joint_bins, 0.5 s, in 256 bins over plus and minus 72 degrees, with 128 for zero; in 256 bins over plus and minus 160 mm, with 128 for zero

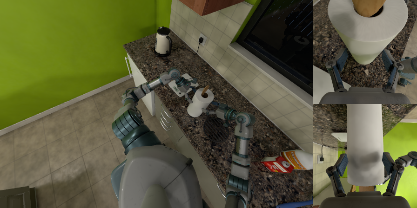R joints 46 6 -41 88 -111 76 142, 498 131 169, 1 80 -60, -100 0 0, 80. L joints 19 46 -8 109 -91 77 -43, 480 235 159, 30 -73 -61, -93 -37 0, 80. Torso joints 480. Base. Camera 27 55 854, 28 37 -89, 80 -60 0

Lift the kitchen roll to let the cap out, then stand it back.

129 125 126 125 126 127 129 213 131 127 126 128 127 129 131 212 128 128 128 128
